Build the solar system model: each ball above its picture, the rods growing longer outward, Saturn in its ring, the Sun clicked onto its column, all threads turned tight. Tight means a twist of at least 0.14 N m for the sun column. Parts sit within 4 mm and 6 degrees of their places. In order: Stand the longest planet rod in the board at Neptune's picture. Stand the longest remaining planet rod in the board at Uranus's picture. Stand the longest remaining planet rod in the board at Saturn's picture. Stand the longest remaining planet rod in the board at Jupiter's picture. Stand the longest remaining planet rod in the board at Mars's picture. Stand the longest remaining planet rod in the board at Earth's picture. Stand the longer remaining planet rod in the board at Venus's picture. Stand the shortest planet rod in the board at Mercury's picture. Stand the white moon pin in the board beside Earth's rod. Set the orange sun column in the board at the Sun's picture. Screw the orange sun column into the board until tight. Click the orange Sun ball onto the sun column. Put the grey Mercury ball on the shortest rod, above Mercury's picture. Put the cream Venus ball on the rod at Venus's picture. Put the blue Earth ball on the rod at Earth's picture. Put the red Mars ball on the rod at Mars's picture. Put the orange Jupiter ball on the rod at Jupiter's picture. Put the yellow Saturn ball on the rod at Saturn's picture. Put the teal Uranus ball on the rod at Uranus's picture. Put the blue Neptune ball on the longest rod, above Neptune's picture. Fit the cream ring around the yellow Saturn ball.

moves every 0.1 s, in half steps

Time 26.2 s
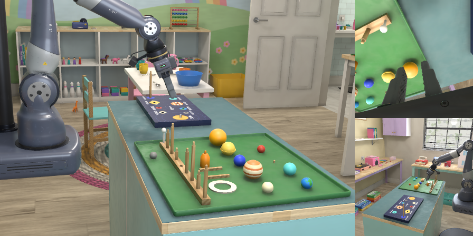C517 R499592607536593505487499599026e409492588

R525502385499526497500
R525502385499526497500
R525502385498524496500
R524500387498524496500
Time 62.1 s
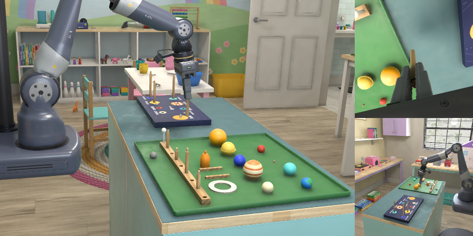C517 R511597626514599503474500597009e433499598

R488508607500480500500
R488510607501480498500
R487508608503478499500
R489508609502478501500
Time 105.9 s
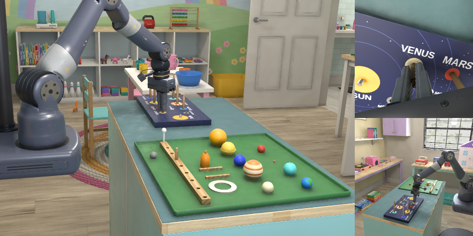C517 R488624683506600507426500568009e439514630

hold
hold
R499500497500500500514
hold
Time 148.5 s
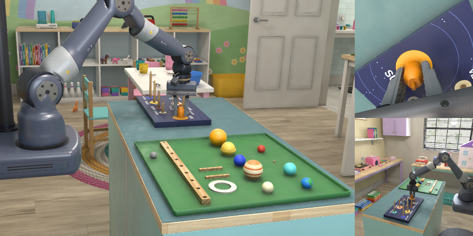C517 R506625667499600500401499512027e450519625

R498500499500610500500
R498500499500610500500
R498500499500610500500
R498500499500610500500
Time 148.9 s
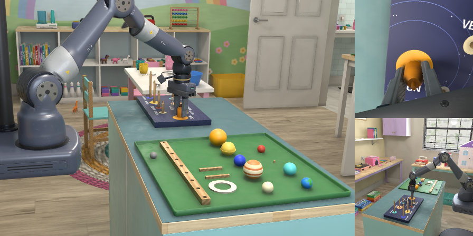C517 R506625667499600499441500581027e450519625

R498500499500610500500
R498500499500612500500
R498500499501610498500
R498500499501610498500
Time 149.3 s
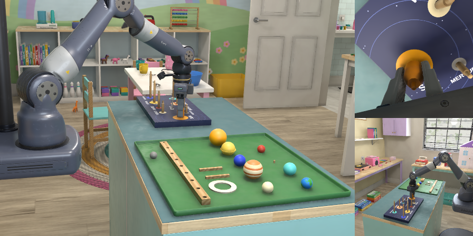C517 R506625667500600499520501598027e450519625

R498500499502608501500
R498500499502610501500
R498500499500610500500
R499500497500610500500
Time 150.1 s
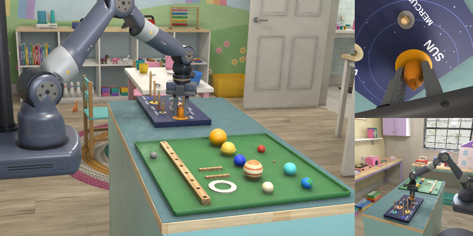C517 R506625667499600500596501473027e450519625

R499500497500602500500
R499500497500564500500
hold
hold
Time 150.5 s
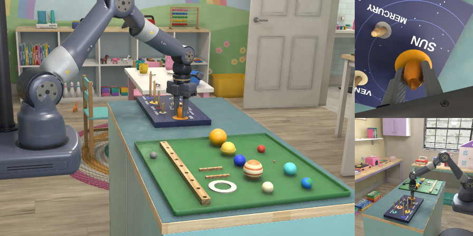C517 R506625667499600500579500439027e450519625

R498500499500500500500
hold
R498500499500500500510
R499500497500500500509
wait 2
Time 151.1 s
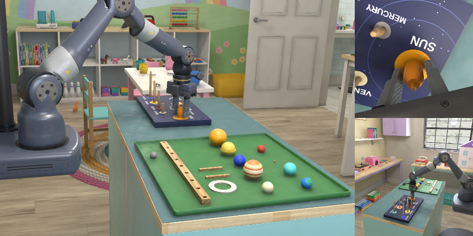C517 R506625667499600500579500439036e451519625

R498498499501492498500
R498498499501454498500
R498496499500414500500
R499498497500394500500
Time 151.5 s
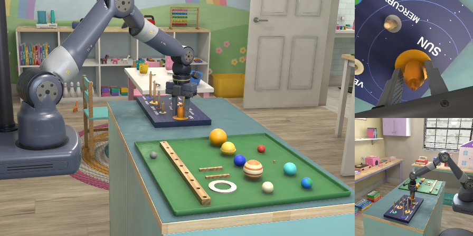C517 R506625667500600500595500468036e450519625

R499498497500390500500
R499498497500390500500
R498498499500392500500
R498498499500392500500
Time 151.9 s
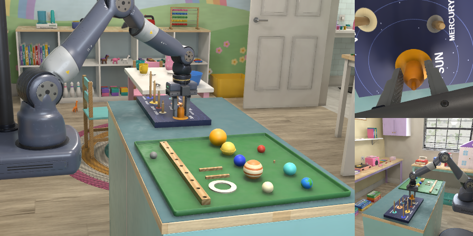C517 R506625667499600500588501547036e450519625

R498498499500390500500
R499498497500392500500
R499498497500390500500
R499498497500390500500
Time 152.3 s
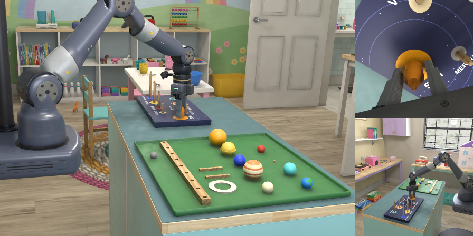C517 R506625667499600500525500597036e450519625

R498498499500390500500
R498498499500390500500
R498498499500392500500
R499498497500390500500
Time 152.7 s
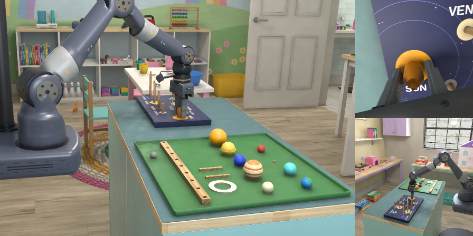C517 R506625667499600500446500584036e450519625

R499500497500390500500
R499500497500392500500
R498498499500390500500
R498498499500390500500
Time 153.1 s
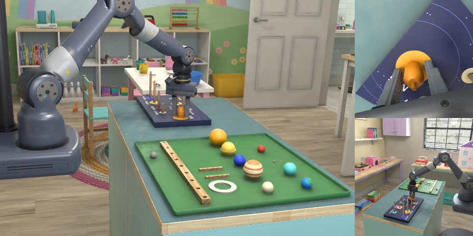C517 R506625667499600500402499518036e451519625

R499498497500390500500
R499498497501390498500
R499498497501392498500
R498498499500392500500
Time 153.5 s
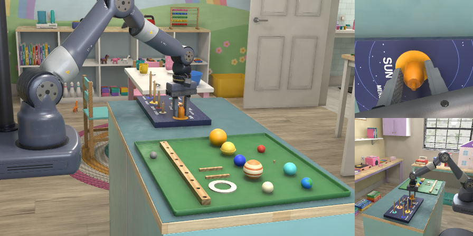C517 R506625667500600500420500440036e450519625

R498498499500392500500
R498498499500390500500
R499498497500390500500
R499498497500390500500
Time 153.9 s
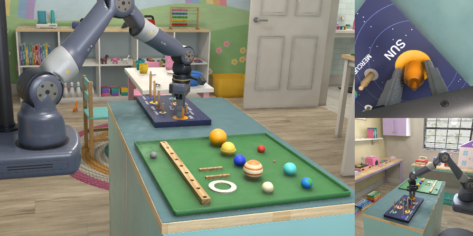C517 R506625667499600500489500401036e450519625

R499498497500398500500
R498498499500436500500
hold
hold
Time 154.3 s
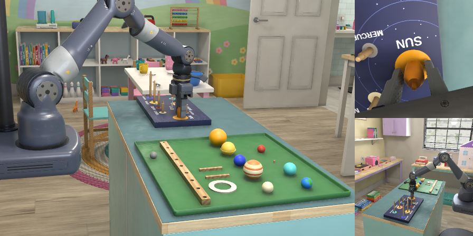C517 R506625667499600499538500407036e451519625

R499498497501500498486
hold
hold
hold
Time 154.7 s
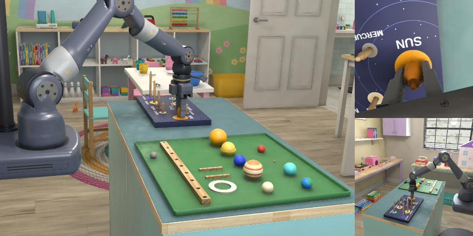C517 R506625667500600500538500407028e450519625

R498498499500508500500
R498498499500546500494
R498498499500586500500
R498498499502606501500
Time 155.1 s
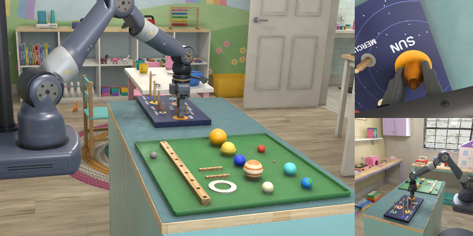C517 R506625667500600500515500401027e450519625

R498498499502610501500
R498498499500612500500
R498498499500612500500
R498498499502610501500
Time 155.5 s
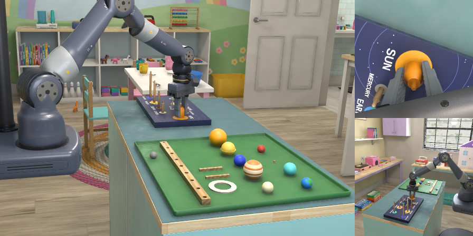C517 R506625667500600499438499422027e450519625

R498498499502608501500
R498498499500610500500
R498498499500610500500
R498498499502610501500
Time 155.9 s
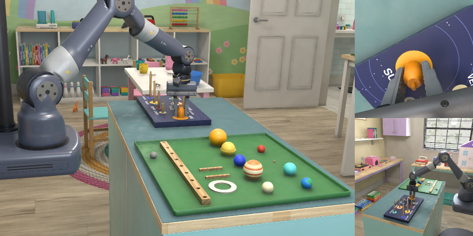C517 R506625667499600499400499492027e450519625

R498500499500610500500
R498500499500610500500
R498500499502608501500
R498500499500608500500
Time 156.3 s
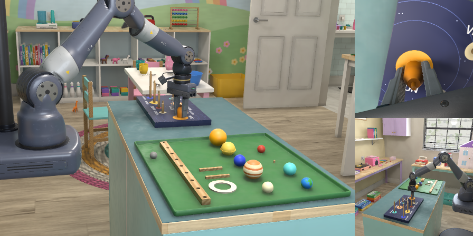C517 R506625667499600500433500574027e451519625

R498500499500610500500
R498500499501610498500
R498500499501610498500
R498500499500610500500
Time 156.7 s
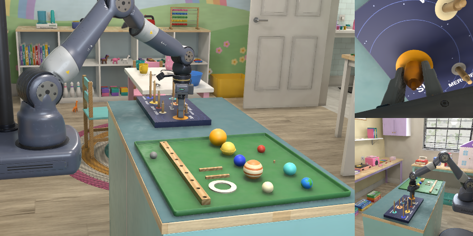C517 R506625667499600500509500600027e450519625

R498500499500610500500
R498500499500608500500
R498500499500608500500
R498500499500610500500
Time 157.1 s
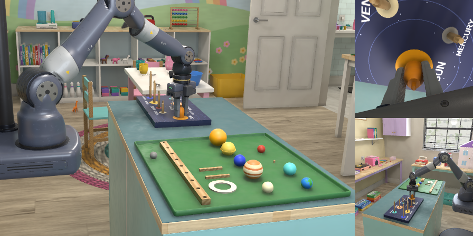C517 R506626667499600500579501561027e451519625

R498500499500610500500
R498500499500610500500
R498500499500610500500
R498500499500610500500
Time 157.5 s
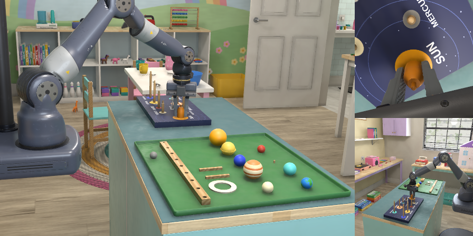C517 R506626667499600500599501483027e451519625

R498500499500602500500
R498500499500564500500
R498500499500524500500
hold
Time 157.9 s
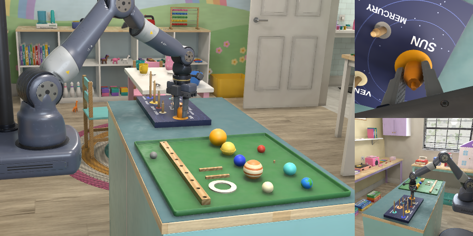C517 R506626667499600500579500438027e451519625

hold
R498500499500498500510
R499500497500498500509
hold
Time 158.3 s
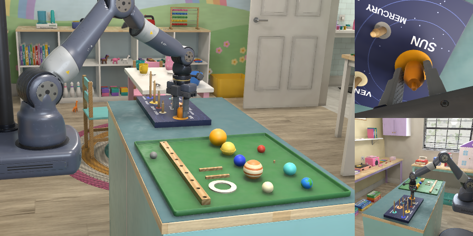C517 R506626667499600500579501438036e451519625

R499498497
R498496499501492498500
R498496499501454498500
R499498497500414500500
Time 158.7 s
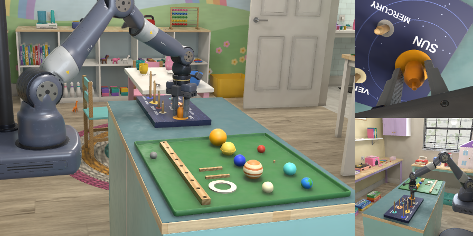C517 R506626667500600500587500450036e450519625

R499498497500394500500
R499498497500390500500
R498498499500390500500
R498500499500390500500
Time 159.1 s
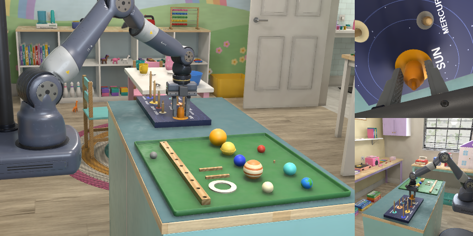C517 R506626667499600500598501518036e450519625

R498498499500390500500
R499498497500390500500
R499498497500390500500
R499498497500392500500
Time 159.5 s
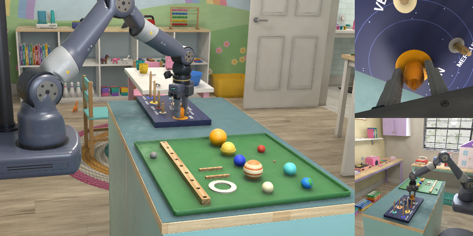C517 R506626667499600500544501590036e451519625

R499498497500390500500
R498498499500390500500
R498498499500392500500
R498498499500392500500
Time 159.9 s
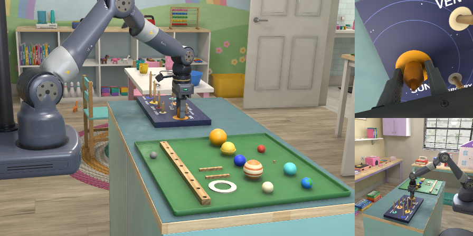C517 R506626667499600500465500594036e450519625

R499498497500390500500
R499498497500390500500
R499498497500390500500
R498498499500392500500
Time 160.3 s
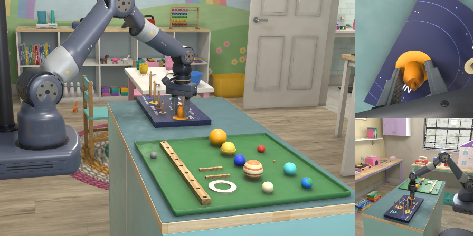C517 R506626667499600500407499537036e451519625

R498500499500392500500
R499500497500390500500
R499498497500390500500
R499498497501390498500
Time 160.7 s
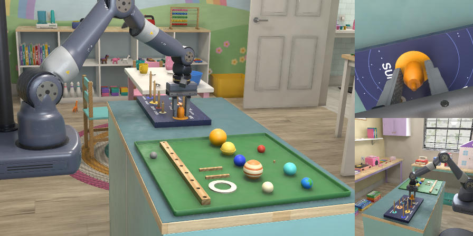C517 R506626667499600499410499457036e451519625

R498498499501392498500
R498498499500392500500
R498498499500392500500
R499498497500390500500
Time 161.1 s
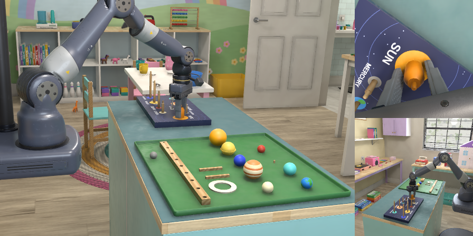C517 R506626667499600500470500405036e451519625

R499498497500390500500
R499498497500398500500
R498498499500436500500
R498498499500476500500
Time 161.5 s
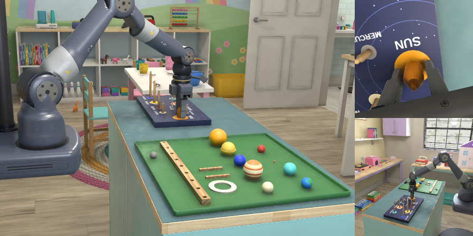C517 R506626667499600500537500407036e451519625

hold
R499498497500500500486
hold
hold
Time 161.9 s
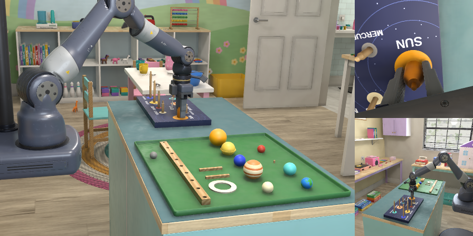C517 R506626667499600499539500408028e451519625

hold
R498498499501508498500
R498498499501546498500
R498498499500588500500
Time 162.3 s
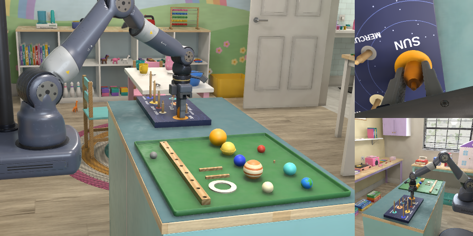C517 R506626667500600500525500403027e450519625

R498498499500606500500
R498498499500610500500
R498498499500610500500
R498498499500610500500
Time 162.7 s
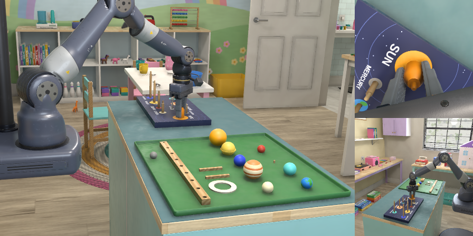C517 R506626667499600499456499410027e451519625

R498498499500610500500
R498498499500608500500
R498498499500610500500
R498500499501610498500
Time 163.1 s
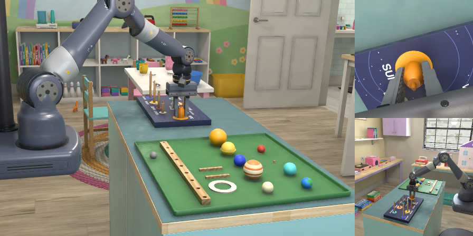C517 R506626667499600499402499481027e451519625

R498500499501610498500
R498498499500610500500
R498498499500610500500
R498500499500610500500
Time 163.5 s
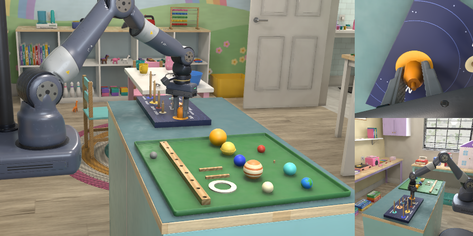C517 R506626667499600499419500558027e451519625

R498500499500610500500
R498500499501610498500
R498500499501610498500
R498500499500610500500
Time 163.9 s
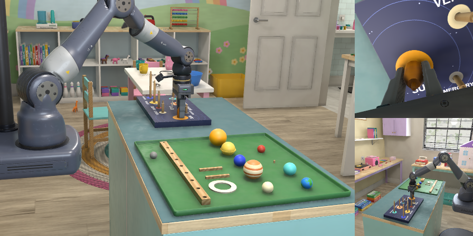C517 R506626667500600500488500599027e451519625

R498500499500610500500
R498500499500610500500
R498500499500610500500
R498500499500608500500
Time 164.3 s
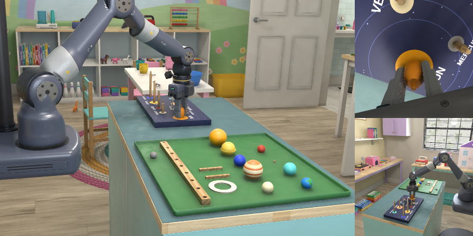C517 R506626667499600499565501576027e451519625

R498500499500610500500
R498500499500608500500
R498500499500608500500
R498500499501610498500
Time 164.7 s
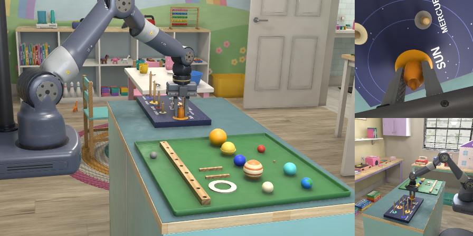C517 R506626667499600499600501504027e451519625

R498500499501610498500
R498500499500602500500
R498500499500564500500
hold
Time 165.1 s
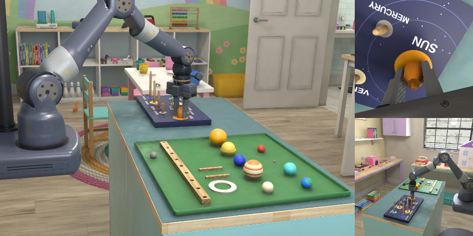C517 R506626667499600500580500441027e451519625

R498500499500504500500
hold
hold
R498500499500500500510
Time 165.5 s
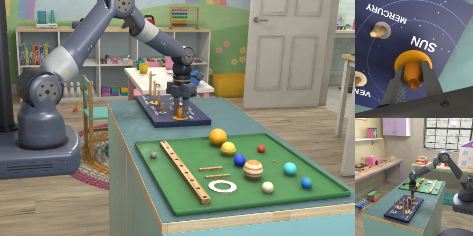C517 R506626667499600500579500439027e451519625

R498500499500500500509
hold
hold
R499496497500492500500
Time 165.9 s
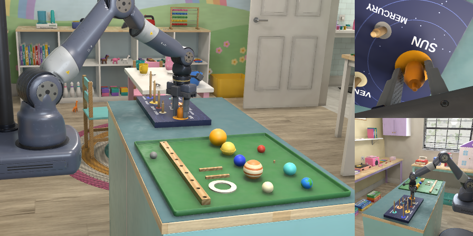C517 R506626667499600499580500440036e451519625

R499496497500454500500
R499498497501416498500
R499498497501398498500
R499498497500394500500
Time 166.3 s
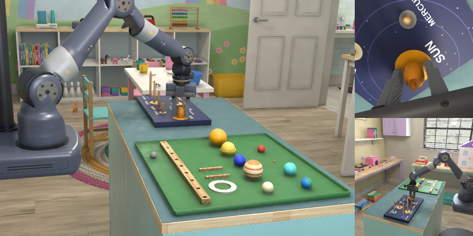C517 R506626667500600500600500497036e450519625

R499498497500392500500
R498498499500394500500
R498498499500394500500
R499498497500394500500
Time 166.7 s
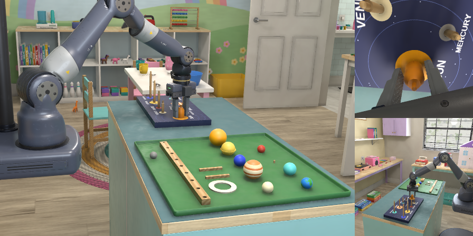C517 R506626667500600500572500569036e450519625

R499498497500394500500
R498498499500394500500
R498500499500394500500
R499500497500394500500
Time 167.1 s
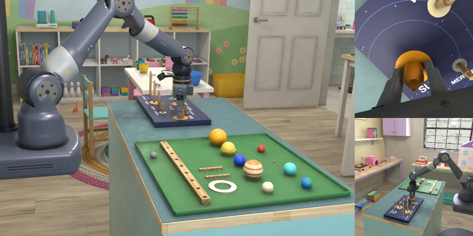C517 R506626667500600500500500600036e451519625

R499498497500394500500
R499498497500394500500
R498498499500394500500
R498498499500394500500
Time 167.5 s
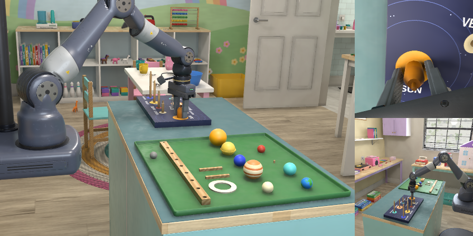C517 R506626667499600500429499570036e451519625

R498498499500394500500
R499498497500394500500
R499498497500394500500
R499498497501394498500
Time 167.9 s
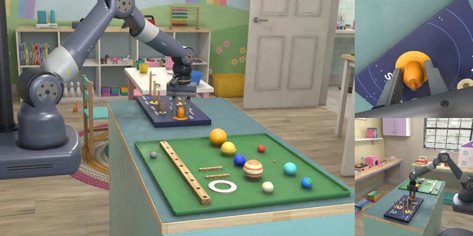C517 R506626667499600500400499498036e451519625

R498498499501394498500
R498498499500394500500
R498498499500394500500
R499498497500394500500
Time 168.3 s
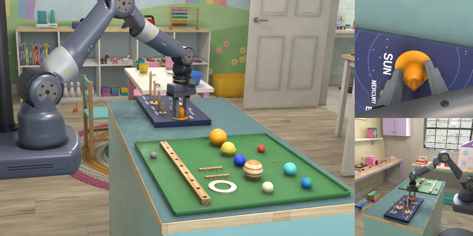C517 R506626667499600500425499434036e451519625

R499498497501394498500
R499498497501394498500
R499498497500394500500
R498498499500402500500
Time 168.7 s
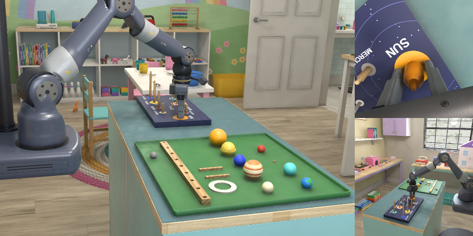C517 R506626667499600500504500400036e451519625

R498500499500438500500
R498498499500476500500
R499498497
R499498497501500498486
